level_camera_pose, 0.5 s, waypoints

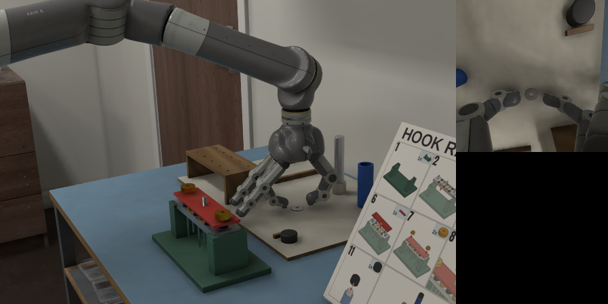R 119 520 1244, -1 100 0, -98 -1 -21, 38, tips 0 -32 158, 30 125 156, 0 29 160, -30 125 157. Base. Camera 540, -2 31 95, 100 5 0
R530630561499600500402499479038t500500500i500500500m500500500r500500500 B500500500

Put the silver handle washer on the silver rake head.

R530633561500600500402500479029t500505500m500496500r500499500
